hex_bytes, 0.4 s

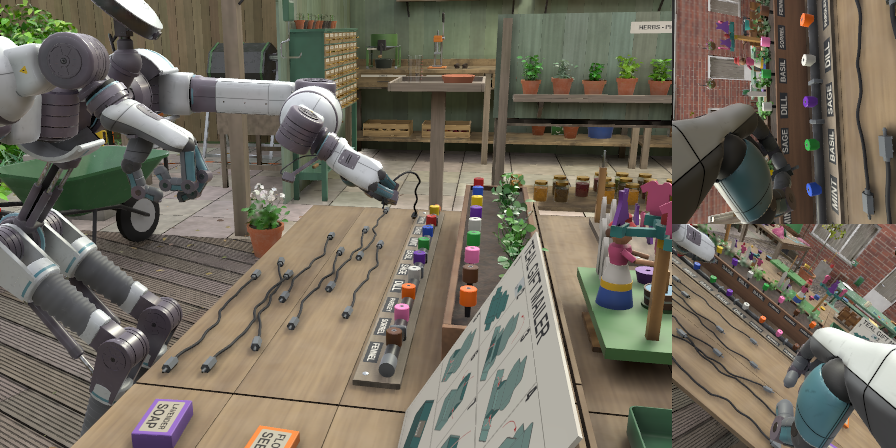R -268 262 1024, 0 100 0, 100 0 -5, 9, tips 24 38 133, 26 80 135, 8 54 93. L 112 367 1442, 59 64 48, -64 1 77, 0, tips 25 -43 134, 27 -69 137, 8 -56 79. Base. Camera 499, 0 28 96, 100 1 0

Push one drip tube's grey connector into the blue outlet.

800800800800800800ECE80080080080080080080080080065180FAEB9DB41991DFFF800800800800800800800800800800800800
